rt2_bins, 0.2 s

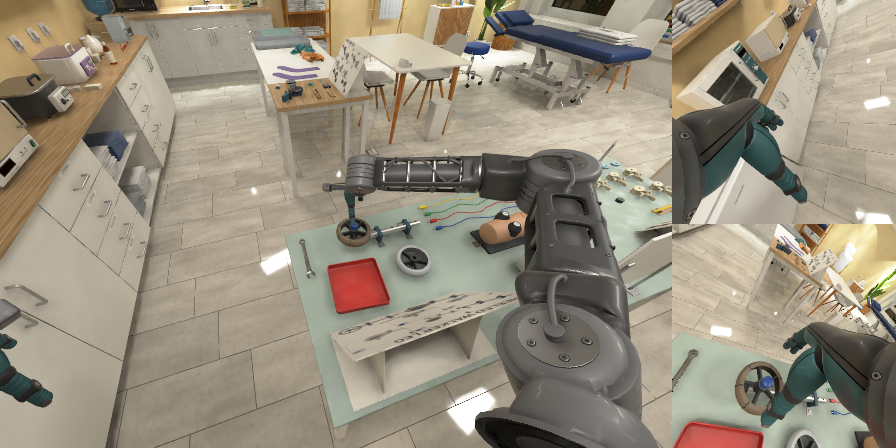R 456 -599 213, -3 0 -100, 50 -86 -1, 96, tips 15 -12 123, 24 105 124, 6 106 125, -10 40 66. L 600 60 390, 0 0 -100, -100 0 0, 96, tips 15 12 123, 21 -106 124, 4 -106 125, -13 -107 122. Head -60 47. Camera 200 -69 766, 35 -59 -73, -86 -51 0

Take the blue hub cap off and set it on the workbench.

0 111 109 116 128 126 110 0 128 128 128 128 128 128 128 128 128 128 128 128 128 128 128 128 128 128 0 128 128 128 128 128 128 128 128 128 128 128 128 128 128
